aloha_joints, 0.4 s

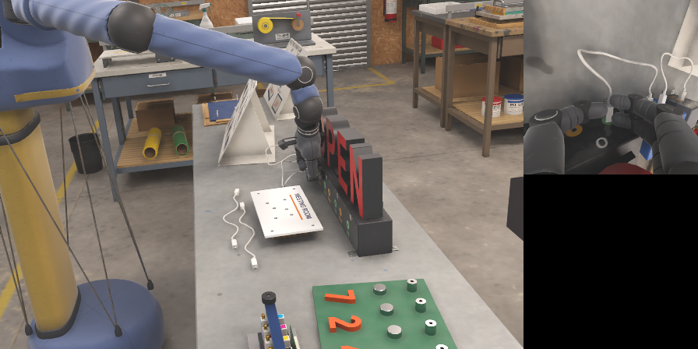R joints 83 55 -106 65 -58 33 14, 848 -529 38, 5 50 -87, -4 87 50, 3, tips 0 -16 159, 15 7 160, -15 12 160. Torso joints 851. Base. Camera 571 -2105 673, 8 93 -37, 99 -12 -8
[1.442, 0.963, -1.854, 1.132, -1.006, 0.583, 0.236, 0.02, 0.000, -0.016, 0.159, 0.015, 0.007, 0.160, -0.015, 0.012, 0.160, 0.851, 0.000, 0.000, 0.000]

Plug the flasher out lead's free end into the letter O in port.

[1.444, 0.971, -1.849, 1.148, -1.004, 0.575, 0.240, 0.00, 0.000, 0.001, 0.148, 0.015, -0.008, 0.151, -0.015, -0.002, 0.152, 0.851, 0.000, 0.000, 0.001]
